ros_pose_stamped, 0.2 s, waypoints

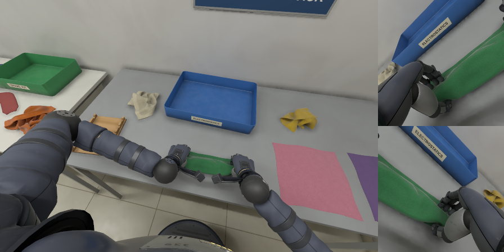R 398 -127 23, 11 0 -99, 99 2 11, 37, tips 15 25 123, 21 77 125, 4 78 125, -12 74 121, -28 76 109. L 405 84 21, 11 0 -99, -99 11 -11, 44, tips 15 -19 124, 21 -79 125, 4 -78 125, -13 -74 122, -27 -76 109. Base. Head 10 52. Camera 121 14 642, 61 11 -79, 17 -98 0
right_pose: {position: {x: 0.3985, y: -0.1269, z: 0.0229}, orientation: {x: 0.700, y: 0.711, z: 0.039, w: 0.042}}
right_gripper: {position: 0.0374}
right_thumb: {thumb_x: 0.0152, thumb_y: 0.0250, thumb_z: 0.1233}
right_index: {index_x: 0.0209, index_y: 0.0769, index_z: 0.1253}
right_middle: {middle_x: 0.0037, middle_y: 0.0778, middle_z: 0.1248}
right_ring: {ring_x: -0.0121, ring_y: 0.0738, ring_z: 0.1211}
right_little: {little_x: -0.0278, little_y: 0.0755, little_z: 0.1087}
left_pose: {position: {x: 0.4047, y: 0.0843, z: 0.0211}, orientation: {x: -0.665, y: 0.745, z: -0.040, w: 0.041}}
left_gripper: {position: 0.0441}
left_thumb: {thumb_x: 0.0153, thumb_y: -0.0192, thumb_z: 0.1242}
left_index: {index_x: 0.0207, index_y: -0.0787, index_z: 0.1253}
left_middle: {middle_x: 0.0040, middle_y: -0.0778, middle_z: 0.1253}
left_ring: {ring_x: -0.0127, ring_y: -0.0739, ring_z: 0.1218}
left_little: {little_x: -0.0272, little_y: -0.0760, little_z: 0.1089}
base: {forward: 0.0000, left: 0.0000, turn_left: 0.000}
head: {pan: 0.175, tilt: 0.909}

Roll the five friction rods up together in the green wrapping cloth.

right_pose: {position: {x: 0.3992, y: -0.1274, z: 0.0174}, orientation: {x: 0.700, y: 0.712, z: 0.034, w: 0.039}}
right_gripper: {position: 0.0227}
right_thumb: {thumb_x: 0.0152, thumb_y: 0.0280, thumb_z: 0.1233}
right_index: {index_x: 0.0209, index_y: 0.0723, index_z: 0.1253}
right_middle: {middle_x: 0.0037, middle_y: 0.0741, middle_z: 0.1248}
right_ring: {ring_x: -0.0121, ring_y: 0.0713, ring_z: 0.1211}
right_little: {little_x: -0.0278, little_y: 0.0737, little_z: 0.1088}
left_pose: {position: {x: 0.4056, y: 0.0846, z: 0.0175}, orientation: {x: -0.665, y: 0.745, z: -0.035, w: 0.039}}
left_gripper: {position: 0.0231}
left_thumb: {thumb_x: 0.0164, thumb_y: -0.0387, thumb_z: 0.1203}
left_index: {index_x: 0.0207, index_y: -0.0678, index_z: 0.1243}
left_middle: {middle_x: 0.0040, middle_y: -0.0718, middle_z: 0.1243}
left_ring: {ring_x: -0.0127, ring_y: -0.0719, ring_z: 0.1218}
left_little: {little_x: -0.0272, little_y: -0.0740, little_z: 0.1089}
base: {forward: 0.0001, left: 0.0000, turn_left: 0.000}
head: {pan: 0.177, tilt: 0.909}
